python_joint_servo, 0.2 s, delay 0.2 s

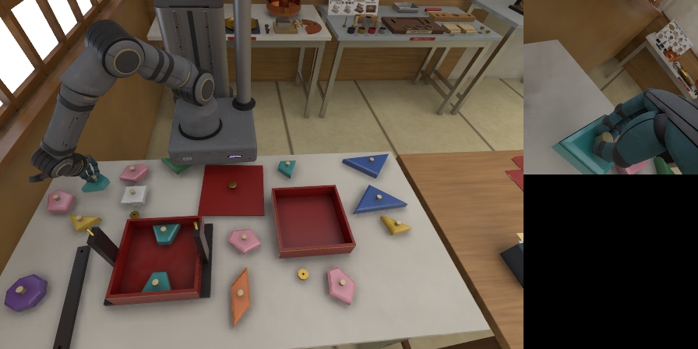R joints 34 41 -20 103 -19 61 136, 210 -342 87, 0 0 -100, -100 -7 0, 7, tips 13 28 104, 20 47 105, 5 50 105. Torso joints 593. Base. Camera 786 114 754, -63 10 -77, 11 99 4
arm.servo_j([0.602, 0.712, -0.357, 1.790, -0.340, 1.071, 2.380])
arm.gripper.move(0.007)
arm.move_thumb(0.013, 0.028, 0.104)
arm.move_index(0.020, 0.047, 0.105)
arm.move_middle(0.005, 0.050, 0.105)
torso.move(0.593)
base.move(0.000, 0.000, 0.000)

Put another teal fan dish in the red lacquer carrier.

arm.servo_j([0.327, 0.582, -0.255, 1.821, -0.361, 1.235, 2.502])
arm.gripper.move(0.000)
arm.move_thumb(0.014, 0.035, 0.102)
arm.move_index(0.019, 0.044, 0.104)
arm.move_middle(0.005, 0.047, 0.104)
